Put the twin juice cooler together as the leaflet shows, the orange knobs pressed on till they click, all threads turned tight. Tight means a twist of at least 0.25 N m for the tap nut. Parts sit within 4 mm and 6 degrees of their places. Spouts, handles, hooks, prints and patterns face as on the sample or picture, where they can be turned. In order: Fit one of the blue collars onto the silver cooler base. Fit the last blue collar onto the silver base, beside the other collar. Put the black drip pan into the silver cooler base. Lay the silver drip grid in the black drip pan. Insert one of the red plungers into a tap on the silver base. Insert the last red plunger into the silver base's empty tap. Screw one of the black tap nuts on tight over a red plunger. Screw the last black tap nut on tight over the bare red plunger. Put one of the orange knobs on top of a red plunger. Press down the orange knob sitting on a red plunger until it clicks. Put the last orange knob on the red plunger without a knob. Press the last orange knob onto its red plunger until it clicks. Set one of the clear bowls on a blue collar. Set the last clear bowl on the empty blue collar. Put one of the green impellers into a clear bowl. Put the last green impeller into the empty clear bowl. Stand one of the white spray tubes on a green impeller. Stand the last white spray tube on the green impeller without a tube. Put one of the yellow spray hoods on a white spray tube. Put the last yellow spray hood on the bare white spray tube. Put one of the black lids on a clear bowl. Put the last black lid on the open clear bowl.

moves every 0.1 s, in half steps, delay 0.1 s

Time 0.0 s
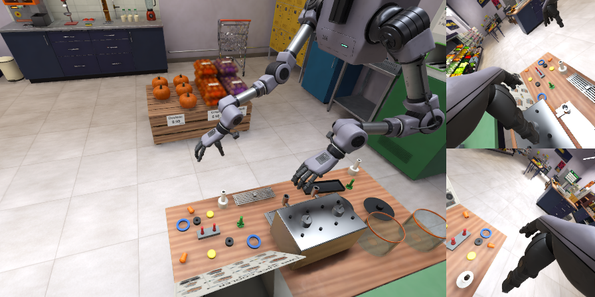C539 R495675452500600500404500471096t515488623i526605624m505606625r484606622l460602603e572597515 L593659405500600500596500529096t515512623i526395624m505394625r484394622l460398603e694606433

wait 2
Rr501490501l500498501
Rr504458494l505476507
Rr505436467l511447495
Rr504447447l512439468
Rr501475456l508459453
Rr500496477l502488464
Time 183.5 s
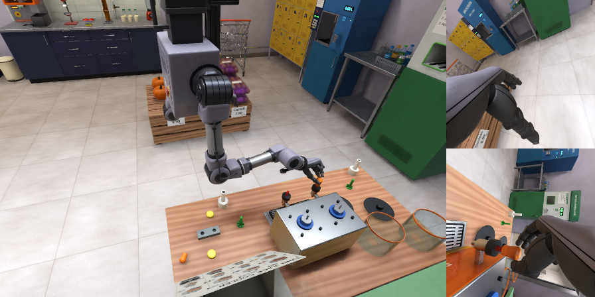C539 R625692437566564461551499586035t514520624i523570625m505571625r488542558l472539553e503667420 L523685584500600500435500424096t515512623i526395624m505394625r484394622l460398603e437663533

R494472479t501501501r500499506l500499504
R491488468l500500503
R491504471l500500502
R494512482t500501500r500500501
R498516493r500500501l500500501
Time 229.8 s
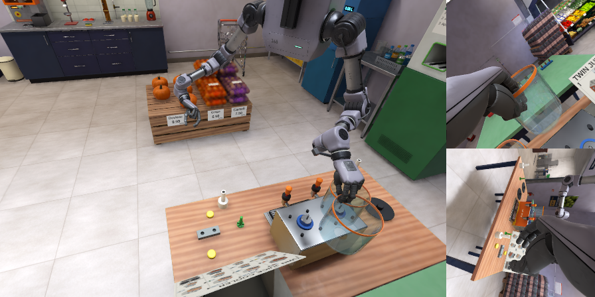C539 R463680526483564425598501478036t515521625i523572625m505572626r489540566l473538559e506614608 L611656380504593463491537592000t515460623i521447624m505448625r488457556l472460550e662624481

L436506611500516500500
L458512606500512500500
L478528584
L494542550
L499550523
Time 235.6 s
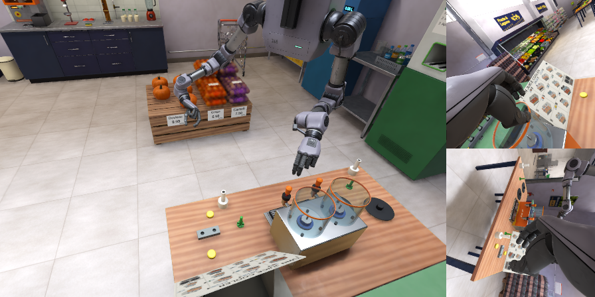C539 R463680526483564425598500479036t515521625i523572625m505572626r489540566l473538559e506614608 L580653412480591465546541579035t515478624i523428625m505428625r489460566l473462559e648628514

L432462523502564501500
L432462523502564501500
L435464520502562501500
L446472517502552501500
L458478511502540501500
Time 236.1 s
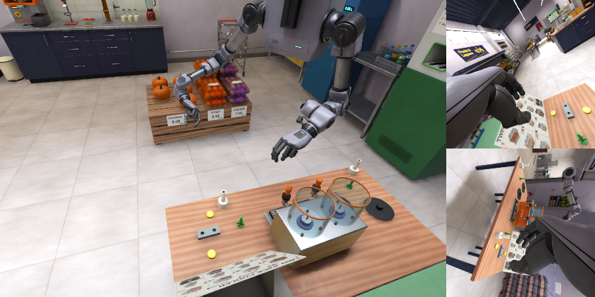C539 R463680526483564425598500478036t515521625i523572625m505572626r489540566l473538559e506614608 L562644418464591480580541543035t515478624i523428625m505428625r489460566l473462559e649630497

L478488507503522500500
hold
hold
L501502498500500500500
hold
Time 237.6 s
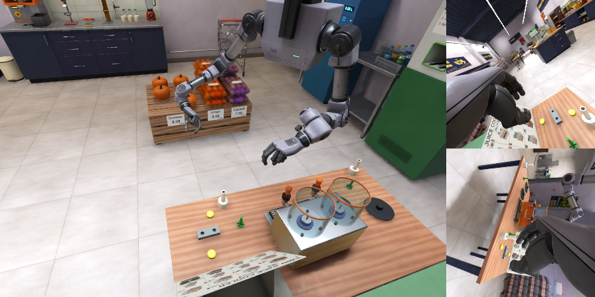C539 R463693526483564425598501479036t515521625i523572625m505572626r489540566l473538559e506625607 L557654420461591488587541527035t515478624i523428625m505428625r489460566l473462559e648639490

R500540500e500540503 L500540500e501542498
R500540500e500542503 L500540500e500542497
R500542500e500544503 L500542500e500544497
R502544501e502544501 L500544500e500544500
R502544501e500544500 L500544500e500544500
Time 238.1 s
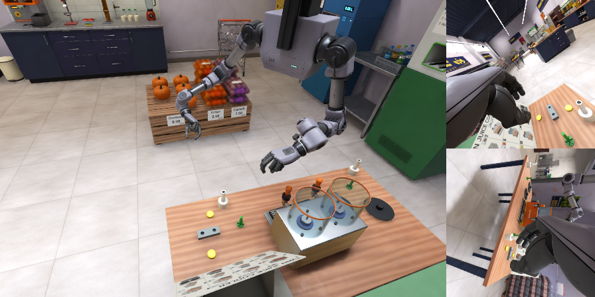C539 R463705526483564425598501479036t515521625i523572625m505572626r489540566l473538559e506636607 L557665420461591488587541527035t515478624i523428625m505428625r489460566l473462559e649651490

R500544500e500544500 L500542500e500544500
R500544500e500544500 L500544500e500544500
R500544500e500544500 L500544500e500542500
R500542500e500542500 L500542500e501542498
R500542500e500544500 L500542500e500544500
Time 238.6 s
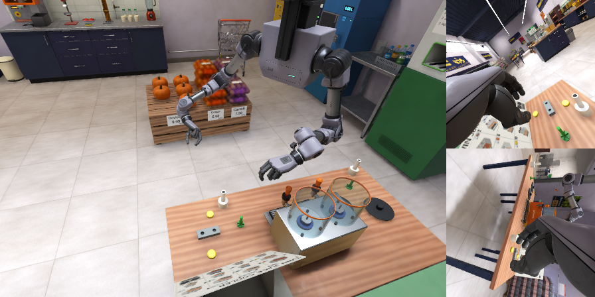C539 R463716526483564425598500478036t515521625i523572625m505572626r489540566l473538559e507647607 L557677420461591488587541527035t515478624i523428625m505428625r489460566l473462559e649662490

R500540500e499542502 L500540500e500542497
R500536500e499540504 L500536500e500544497
R500524500e498530509 L500524500e500536494
Re498516506 Le498520496
hold
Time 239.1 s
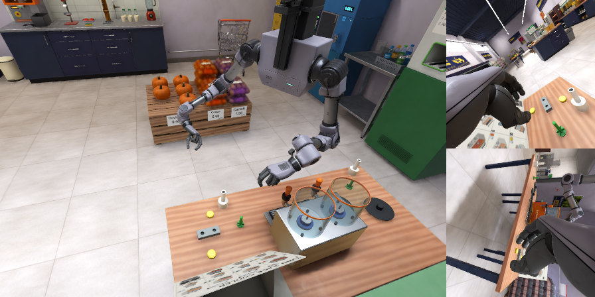C539 R463725526483564425598500478036t515521625i523572625m505572626r489540566l473538559e506658608 L557685420461591488587541527035t515478624i523428625m505428625r489460566l473462559e649673489

hold
hold
R500502500
L500504500500502500500
L486522498501512493500
L467544495503524484500
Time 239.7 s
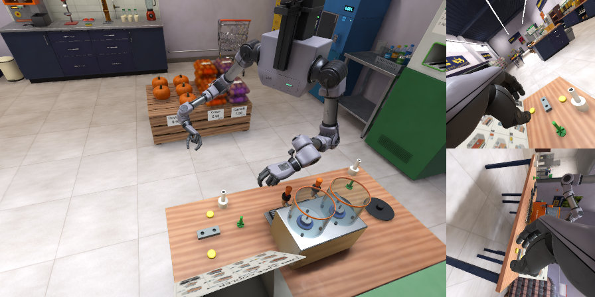C539 R463725526483564425598500478036t515521625i523572625m505572626r489540566l473538559e506658608 L556685420461591488587541527035t515478624i523428625m505428625r489460566l473462559e649674489

L443568493504538474500
L428586491505546467500
L425598485502552464500
L431604482499554465500
L446606477495554469500
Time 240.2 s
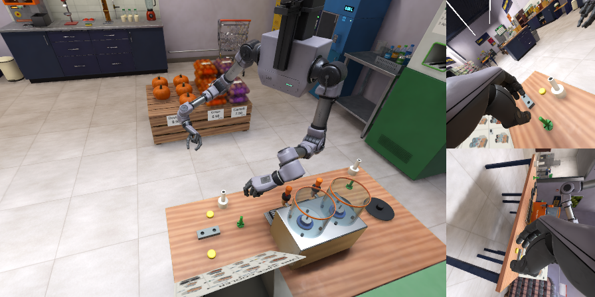C539 R463725526483564425598501478036t515521625i523572625m505572626r489540566l473538559e506658608 L543704418481598501598519496035t515478624i523428625m505428625r489460566l473462559e622675479

L460606476493550475500
L479592482495536485500
L492568493497516492500
L503542500
L502518501
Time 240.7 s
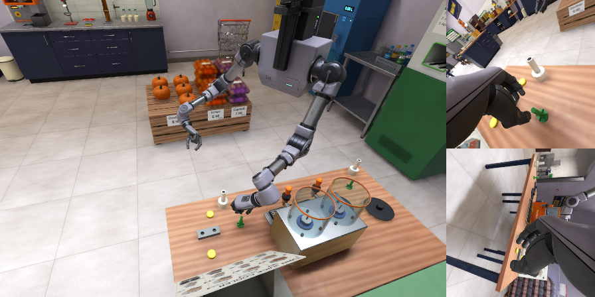C539 R463725526483564425598501478036t515521625i523572625m505572626r489540566l473538559e506658608 L535728413500600501592500460035t515478624i523428625m505428625r489460566l473462559e600666466

L500504500499500502500
L500500500
hold
hold
hold
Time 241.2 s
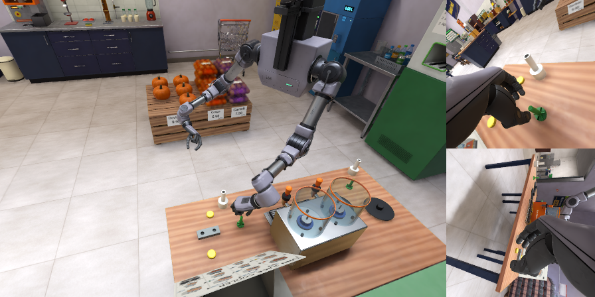C539 R463725526483564425598500479036t515521625i523572625m505572626r489540566l473538559e506658608 L535730414500600500592500460035t515478624i523428625m505428625r489460566l473462559e600666466

hold
L498502499
hold
hold
hold
L500514500t500498500m500501500
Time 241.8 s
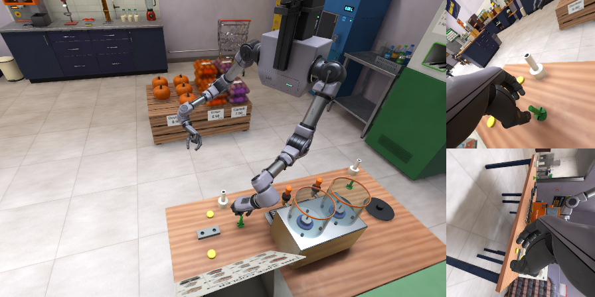C539 R463725526483564425598500479036t515521625i523572625m505572626r489540566l473538559e506658608 L535731413500600500592500460035t515478624i523428625m505428625r489460566l473462559e600666465

L501530498t500495500i500504500m500504500
L503536500t500495500m500505500
L500536500t500495500i500504500m500505500
L500530500t500496500i500504500m500505500
L500524500t500496500i500504500m500505500
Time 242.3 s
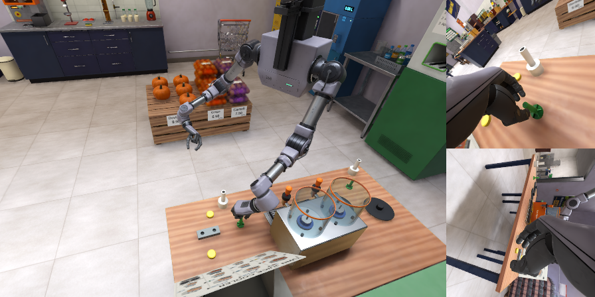C539 R463725526483564425598500478036t515521625i523572625m505572626r489540566l473538559e506658608 L535738414500600500592500460025t515473624i522432625m505434625r489460566l473462559e599664464

L501514498t500496500i500504500m500505500
L500508500t500496500i500504500m500505500
L500504500t500496500i500504500m500505500
Lt500496500i500504500m500505500
Lt500496500i500504500m500505500
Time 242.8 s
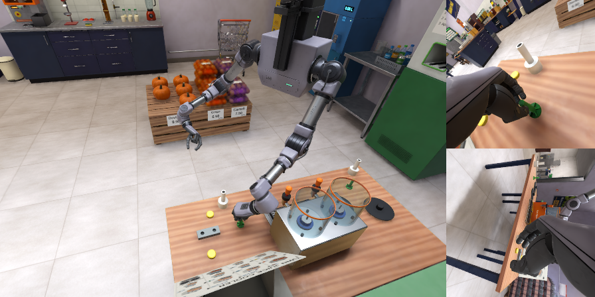C539 R463725526483564425598500478036t515521625i523572625m505572626r489540566l473538559e506658608 L535741413500600500592500460012t515467624i522438625m505441625r489460566l473462559e597663463

Lt500496500i500504500m500505500
Lt500501500i500504500m500501500
L500502500t500499499i500501500m500502499
Lt501489496i500504498m500505497r500500499l500500499
Lt502479493i499507497m500509496r500500497l500500497
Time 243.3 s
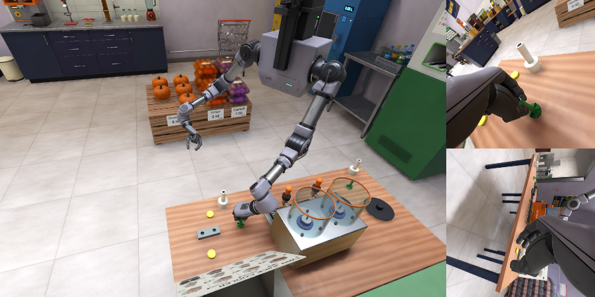C539 R463725526483564425598500479036t515521625i523572625m505572626r489540566l473538559e506658608 L535741413500600500592500460009t515467625i521442625m505444626r489460566l473462559e597663462

hold
Li499508497m500509496r500500497
Lt502483494r500500497l500500498
Ll500500498
Lr500500497l500500498
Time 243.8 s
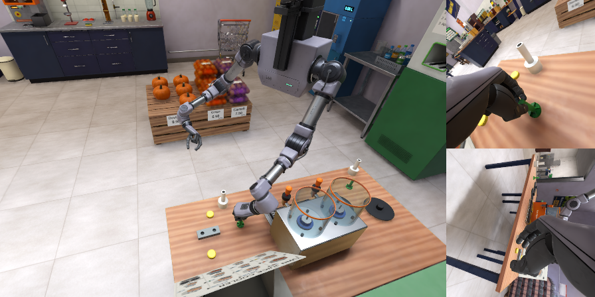C539 R463725526483564425598500479036t515521625i523572625m505572626r489540566l473538559e506658608 L535741413500600500592500460005t515463624i521442625m505445625r489460561l473462556e597663462

Lr500499497l500499498
hold
L500496500t501483494r500499498l500499498
L500476500
L501450498r500499498l500499498
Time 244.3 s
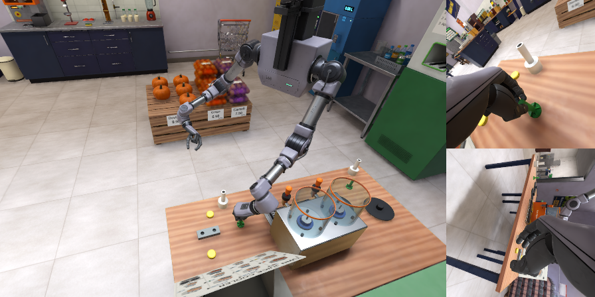C539 R463725526483564425598500479036t515521625i523572625m505572626r489540566l473538559e506658608 L535741413500600500592500460005t515463624i521442625m505445625r488459557l473461553e597663463

L507422492500498500500
L515406486501494498500t502482493i499509497r500499499
L520388477501492498500t502480492i499510496m500511494r500499500l500499499
L525380474500492500500t503477491i499511496m500512494r500499500
L531374471500494500500t503476490i499512495
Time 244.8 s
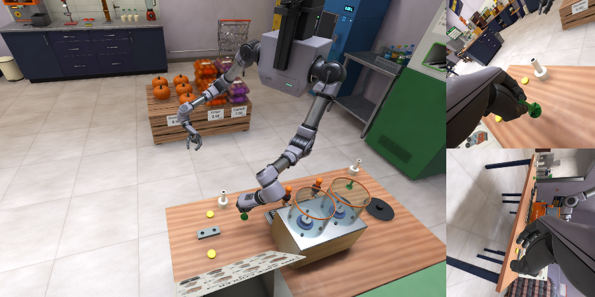C539 R463725526483564425598500479036t515521625i523572625m505572626r489540566l473538559e506658608 L538717410500600500593500464005t515463624i521442625m505445625r488458556l472460551e603667465

L535378472501496498500
L539376470501496498500m500513493
L540374469
L546378468
L552382468
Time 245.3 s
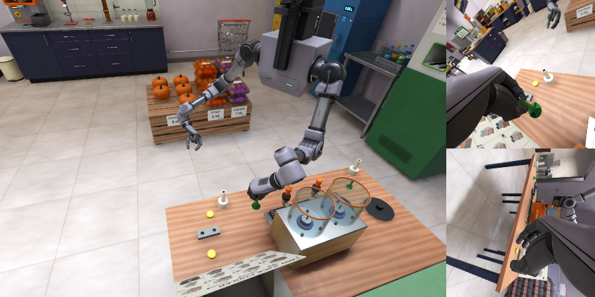C539 R463725526483564425598500479036t515521625i523572625m505572626r489540566l473538559e506658608 L548685403500600499595499468004t515463624i521442625m505445625r488457556l472460551e611664456

L559386466
L567386465502502501500
L574398466502506501500
L584406467503508500500
L598420466503512500500
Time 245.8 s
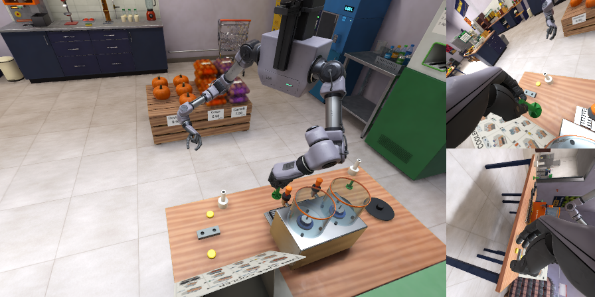C539 R463725526483564425598500479036t515521625i523572625m505572626r489540566l473538559e506658608 L565656395500600499594500465004t515463624i521442625m505445625r488457556l472460551e628653437

L607442468502514501500
L620476474500518500500
L618512480500520500500
L591540486503516500500t502484494i499508497m500509495
L555556492503510500500
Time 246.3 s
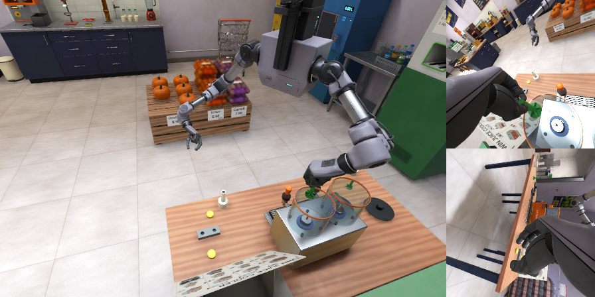C539 R463725526483564425598500479036t515521625i523572625m505572626r489540566l473538559e506658608 L594649388500600499588499452004t515463624i521442625m505445625r488457556l472460551e661632429

L521568497
L506572500500502500500m500509496
L500574500
L500572500t501484494
L500562500t501483494i499509497m500510495
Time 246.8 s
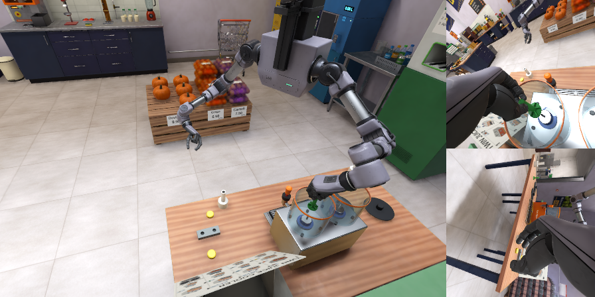C539 R463725526483564425598501478036t515521625i523572625m505572626r489540566l473538559e506658608 L598667387500600501586500449005t515463624i521442625m505445625r488457556l472460551e666634433

L500552500t501484494m500509495
L500530500
hold
hold
hold
hold
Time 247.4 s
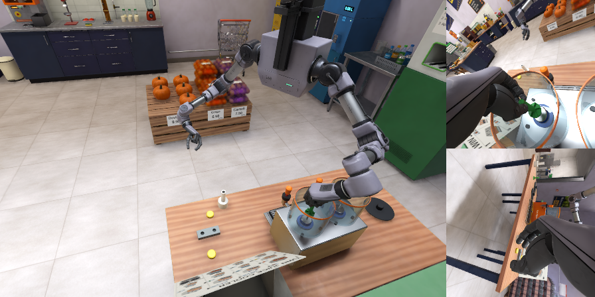C539 R463725526483564425598500479036t515521625i523572625m505572626r489540566l473538559e506658608 L598676387500600500586500449005t515463624i521442625m505445625r488457556l472460551e664639436

L500500500
L500504500499500502500
L500508497499500504500
L501510498
L500510500
L500510500
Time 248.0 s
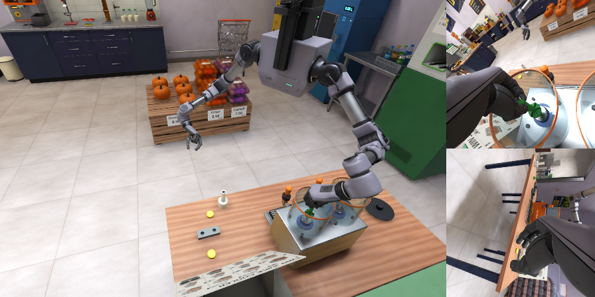C539 R463725526483564425598500479036t515521625i523572625m505572626r489540566l473538559e506658608 L598677387498600500586501449005t515463624i521442625m505445625r488457556l472460551e665639436

L500512500
L500512500
L500512500
L500510500
L500512500
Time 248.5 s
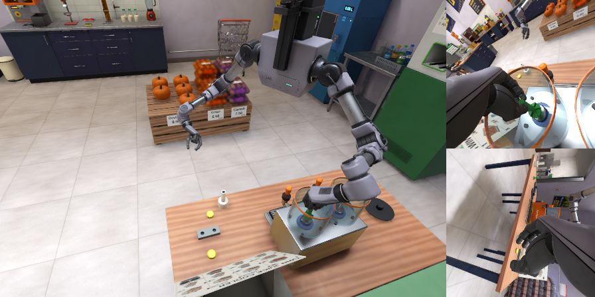C539 R463725526483564425598500478036t515521625i523572625m505572626r489540566l473538559e506658608 L598681387498600500586501449005t515463624i521442625m505445625r488457556l472460551e664641437

L500512500
L500512500
L500510500
L500510500
L500512500
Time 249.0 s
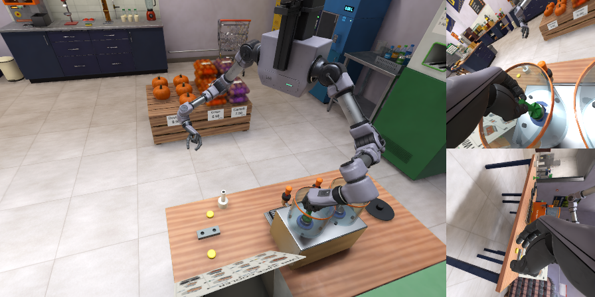C539 R463725526483564425598500478036t515521625i523572625m505572626r489540566l473538559e506658608 L598683387498600500586501449005t515463624i521442625m505445625r488457556l472460551e663643438

L500512500
L500510500
L500510500
hold
hold
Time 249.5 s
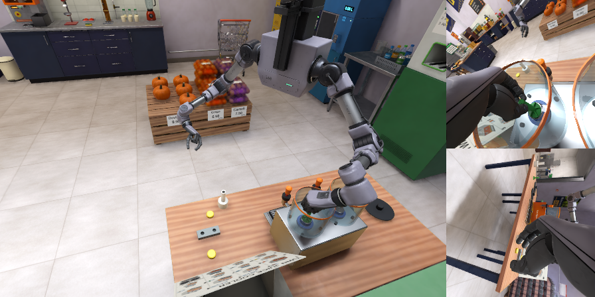C539 R463725526483564425598500479036t515521625i523572625m505572626r489540566l473538559e506658608 L598686387498600500586501449005t515463624i521442625m505445625r488457556l472460551e662644439

Lt502481493i499510496m500510495
Lt502479492i499511496m500511495
Lt502483494i499509497m500509496
Lt500494498i500503499m500503499
L500502500t500501500i500499500m500499500
hold
Lt500501500i500499500m500499500
Lt500501500i500499500m500499500
Lt500503500i500497500m500497500
Lt500506500i501493500m500491500r500501503l500501502
Lt500506500i501493500m500490500r500501505l500501504
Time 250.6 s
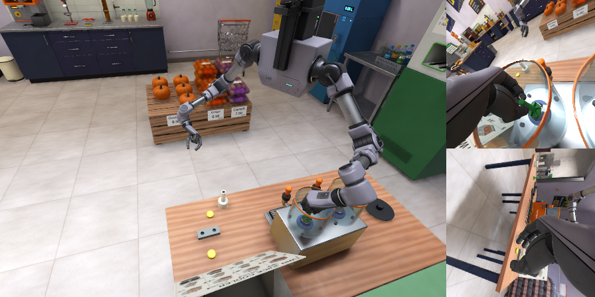C539 R463725526483564425598500479036t515521625i523572625m505572626r489540566l473538559e506658608 L598686387498600500586501449012t515467624i522439625m505442625r488457556l472460551e662644439

Lt500504500i500497500m500494500r500501505l500501504
L500492500r500501505l500501505
L500472500t500504500i500497500m500497500r500501505l500501504
L500450500t500506500i501494500m500494500r500501504l500501504
L500434500t500506500r500501503
